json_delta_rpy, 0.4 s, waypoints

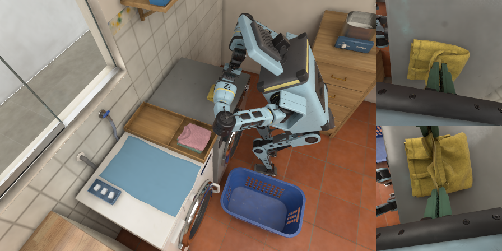R 410 -29 922, 25 25 -93, 97 -6 24, 3. L 426 83 925, 22 -26 -94, 97 -6 24, 4. Base. Camera 244 1070 2023, 24 -53 -82, -95 -28 -10

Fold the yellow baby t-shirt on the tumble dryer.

{"right": {"position": {"x": -24.2, "y": 2.6, "z": -20.4}, "rotation": {"roll": 0.1, "pitch": -1.7, "yaw": -0.1}, "grip": 0.00}, "left": {"position": {"x": -22.9, "y": 4.4, "z": -20.9}, "rotation": {"roll": -0.4, "pitch": -2.1, "yaw": 0.1}, "grip": 0.00}, "base": {"forward": -0.1, "left": -0.1, "turn_left": 0.0}}
